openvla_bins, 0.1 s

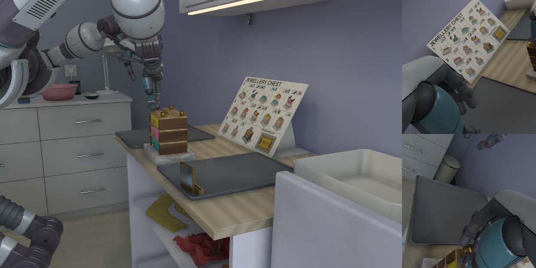R -178 -109 1340, 3 97 26, 6 -26 96, 6, tips 21 46 152, 34 73 154, 8 72 153. L -273 -254 1581, 5 97 23, -100 3 9, 28, tips 22 -34 153, 34 -83 155, 9 -82 154. Base. Camera 388, 0 -97 -23

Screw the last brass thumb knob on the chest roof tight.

128 128 128 128 139 130 0 128 128 128 128 128 128 128 128 128 128 128 128 128 128 128 61 128 128 128 128 128 128 128 128 128 128 128 128
